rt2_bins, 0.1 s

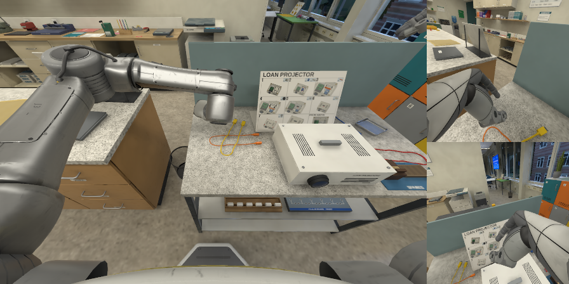R 521 -421 1342, 36 53 -77, 82 -57 0, 14, tips 15 29 134, 16 73 135, 7 47 80, -11 43 71. L 648 4 1028, 58 -32 -75, -48 -88 0, 20, tips 14 -25 134, 17 -76 135, 7 -47 80, -11 -44 71. Base. Head 0 48. Camera 134 -2 1408, 67 0 -74, 0 -100 0

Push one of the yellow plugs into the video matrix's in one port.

0 128 128 128 128 128 128 220 128 128 128 128 128 128 128 128 128 128 128 128 134 113 114 128 128 132 207 128 128 128 128 128 128 128 128 128 128 128 128 128 128 128 128 128
